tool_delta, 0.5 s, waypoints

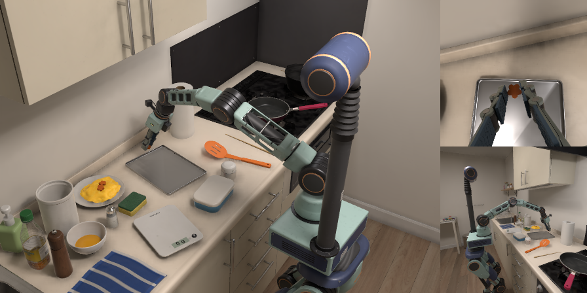R -301 1115 1724, -39 89 21, 49 1 87, 26. Base. Camera 1194, 0 55 84, 100 0 0

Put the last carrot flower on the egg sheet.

R525326477518502466497 B500500500
